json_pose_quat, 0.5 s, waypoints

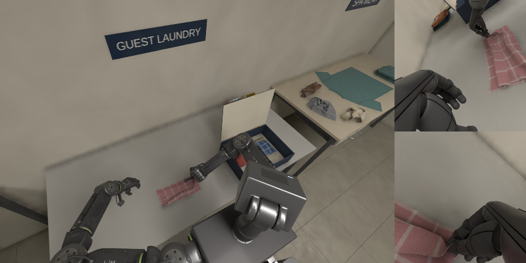R 472 -60 29, -13 3 -99, 97 -22 -13, 0, tips 12 37 105, 19 43 106, 3 43 107, -11 39 102, -23 40 92. L 496 289 151, 0 -1 -100, -43 90 -1, 34, tips 13 -16 105, 18 -63 105, 3 -63 105, -10 -63 102, -23 -64 91. Base. Camera 29 197 1116, 55 -32 -77, -46 -89 5
{"right": {"position": [0.472, -0.060, 0.029], "rotation": [0.052, -0.780, -0.622, 0.043], "gripper": 0.000, "thumb": [0.012, 0.037, 0.105], "index": [0.019, 0.043, 0.106], "middle": [0.003, 0.043, 0.107], "ring": [-0.011, 0.039, 0.102], "little": [-0.023, 0.040, 0.092]}, "left": {"position": [0.496, 0.289, 0.151], "rotation": [0.000, -0.222, 0.975, -0.004], "gripper": 0.034, "thumb": [0.013, -0.016, 0.105], "index": [0.018, -0.063, 0.105], "middle": [0.003, -0.063, 0.105], "ring": [-0.010, -0.063, 0.102], "little": [-0.023, -0.064, 0.091]}, "base": [0.000, 0.000, 0.000]}

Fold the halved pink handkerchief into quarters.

{"right": {"position": [0.477, -0.062, 0.024], "rotation": [0.055, -0.783, -0.618, 0.047], "thumb": [0.014, 0.050, 0.100], "index": [0.017, 0.035, 0.103], "middle": [0.004, 0.038, 0.104]}, "left": {"position": [0.496, 0.289, 0.152], "index": [0.018, -0.063, 0.106]}}
